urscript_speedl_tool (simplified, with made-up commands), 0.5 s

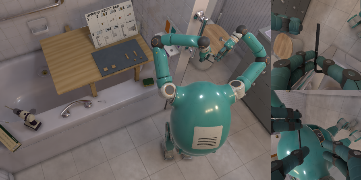R 584 1218 1015, -58 65 -48, 48 76 44, 24, tips 0 -21 146, 12 20 147, -12 20 147. L 500 1212 1012, 33 91 25, -59 40 -70, 1, tips 0 9 145, 12 -8 147, -12 -9 146. Base. Camera 2329, 2 85 53, 100 -2 0

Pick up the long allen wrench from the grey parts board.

right: speedl(in_tool([0.000, 0.000, 0.000, 0.00, 0.00, 0.00]), a=5)
right: rq_move(208)
right: set_thumb([0.000, 0.000, 0.000])
right: set_index([0.000, 0.000, 0.000])
right: set_middle([0.000, 0.000, 0.000])
left: speedl(in_tool([0.026, -0.024, 0.075, -0.17, -0.06, 0.21]), a=5)
left: rq_move(255)
left: set_thumb([0.000, 0.000, 0.000])
left: set_index([0.000, 0.000, 0.000])
left: set_middle([0.000, 0.000, 0.000])
set_base([0.000, 0.000, 0.000])
